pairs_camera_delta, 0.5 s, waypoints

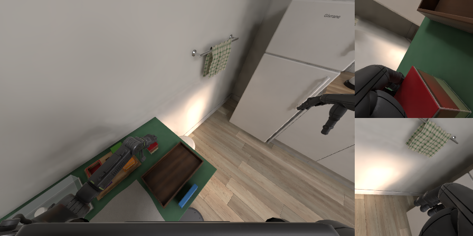R 427 1 373, 0 66 75, 0 -75 66, 81, tips 13 -10 103, 18 89 104, 3 90 105, -11 90 102, -24 88 86. L -173 170 757, -22 44 87, -74 51 -44, 59, tips 13 -4 105, 18 -75 105, 3 -76 105, -11 -76 102, -23 -72 92. Base. Head 0 49. Camera 720, 0 -66 -75

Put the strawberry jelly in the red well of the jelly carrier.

R: position x=+0 y=+0 z=+0 rotation rx=+0.1 ry=+0.0 rz=+0.0 | L: position x=-34 y=-34 z=-64 rotation rx=+0.0 ry=+0.0 rz=+0.0 grip=-15 thumb thumb_x=-1 thumb_y=-11 thumb_z=+0 index index_x=-1 index_y=+10 index_z=+0 middle middle_x=+0 middle_y=+3 middle_z=+0 ring ring_x=+0 ring_y=+3 ring_z=+0 little little_x=+0 little_y=+1 little_z=+0 | base forward=+0 left=+0 turn_left=+0.0
